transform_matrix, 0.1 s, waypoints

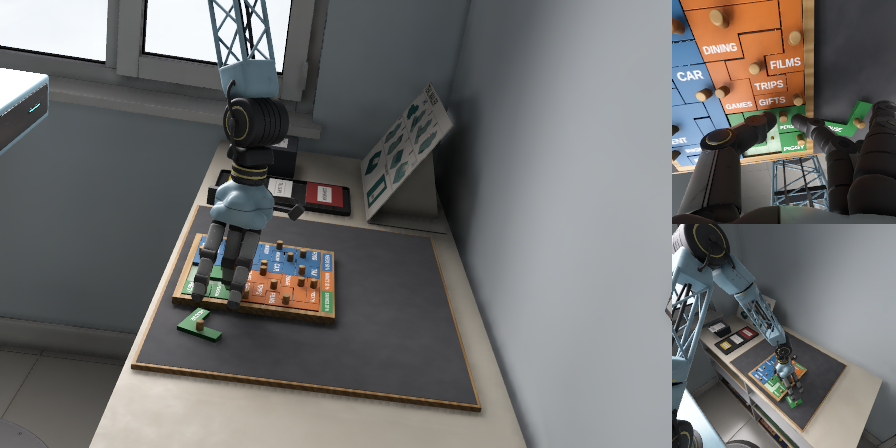R 562 30 59, -2 -6 -100, -18 -98 6, 19, tips 0 -22 176, 30 117 164, 0 20 178, -30 115 165. Base. Camera 622 -1199 706, 8 92 -39, 99 -2 15
matrix: 0.984 -0.176 -0.020 0.562 -0.177 -0.982 -0.059 0.030 -0.009 0.062 -0.998 0.059; gripper: 0.019; thumb: 0.000 -0.022 0.176; index: 0.030 0.117 0.164; middle: 0.000 0.020 0.178; ring: -0.030 0.115 0.165
base: 0.000 0.000 0.000

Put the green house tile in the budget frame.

matrix: 0.986 -0.163 -0.018 0.562 -0.164 -0.985 -0.059 0.030 -0.008 0.061 -0.998 0.078; index: 0.030 0.123 0.158; middle: 0.000 0.019 0.178; ring: -0.030 0.124 0.157
base: 0.001 0.000 0.000
